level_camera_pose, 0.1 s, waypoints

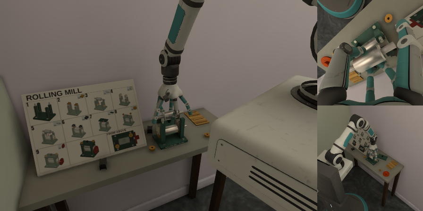R 51 422 729, 2 100 -5, -41 5 91, 36, tips 0 -29 146, 90 -30 145, 13 20 145, -13 20 146, -89 -29 145. Base. Camera 1364, 0 46 89, 100 0 0
R513606432502600495459505591036t500500500i500500500m500500500r500500500l500500500 B500500500

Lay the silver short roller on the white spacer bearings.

R513606432502600496460504591022t500533479m504475489r496473488
